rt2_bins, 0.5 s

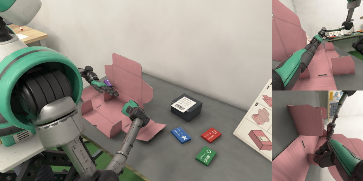R 458 -100 824, 70 17 -70, -12 99 11, 0, tips 15 37 124, 21 51 126, 4 52 124, -13 51 121, -28 49 109. L 412 113 817, -40 -55 -73, -25 84 -49, 29, tips 55 -104 74, 26 -143 97, 4 -153 102, -18 -145 98, -39 -124 84. Base. Camera -119 -643 1510, 61 56 -56, 68 -73 0

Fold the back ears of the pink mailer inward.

0 128 128 128 128 128 128 226 127 118 129 128 138 129 128 135 129 128 135 128 128 135 128 128 128 128 128 128 128 177 128 128 128 128 128 128 128 128 128 128 128 128 128 130 130 128 128 128
